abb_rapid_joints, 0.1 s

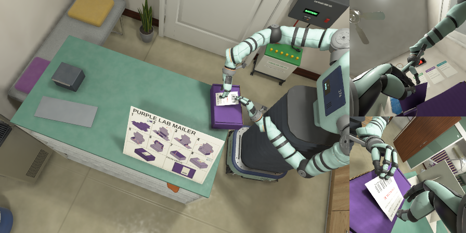R joints 62 32 -49 79 110 -78 -30, 515 -22 1007, 14 5 -99, -10 99 4, 30, tips 13 18 104, 18 60 106, 4 61 105. L joints 4 12 -44 100 49 33 -47, 429 -14 989, 82 -51 -25, -32 -6 -95, 0, tips 13 -33 104, 18 -41 104, 4 -43 104. Torso joints 333. Base. Camera 751 610 2101, -1 -39 -92, -99 -15 8
T_ROB_R: MoveAbsJ [61.9,32.0,-49.0,79.3,110.4,-78.4,-29.5], vmax, fine, tool0;
T_ROB_R: g_MoveTo 29.9;
T_ROB_R: Set_thumb [12.8,17.9,104.4];
T_ROB_R: Set_index [17.7,60.3,105.7];
T_ROB_R: Set_middle [3.6,60.5,105.4];
T_ROB_L: MoveAbsJ [4.4,12.4,-43.9,100.2,48.5,33.5,-47.4], vmax, fine, tool0;
T_ROB_L: g_MoveTo 0.0;
T_ROB_L: Set_thumb [13.4,-32.6,103.6];
T_ROB_L: Set_index [18.0,-41.1,104.1];
T_ROB_L: Set_middle [4.0,-43.2,104.1];
Set_torso [333.5];
Set_base [0.0,0.0,0.0];

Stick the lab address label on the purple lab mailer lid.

T_ROB_R: MoveAbsJ [62.0,32.0,-49.0,79.2,110.5,-78.5,-29.5], vmax, fine, tool0;
T_ROB_R: g_MoveTo 29.8;
T_ROB_R: Set_thumb [12.7,18.1,104.4];
T_ROB_R: Set_index [17.7,60.2,105.8];
T_ROB_R: Set_middle [3.6,60.6,105.8];
T_ROB_L: MoveAbsJ [3.8,12.3,-44.3,99.8,48.5,33.7,-47.3], vmax, fine, tool0;
T_ROB_L: Set_thumb [14.9,-39.5,101.4];
T_ROB_L: Set_index [17.2,-35.8,101.7];
T_ROB_L: Set_middle [4.0,-41.7,103.3];
Set_base [0.0,-0.1,0.0];
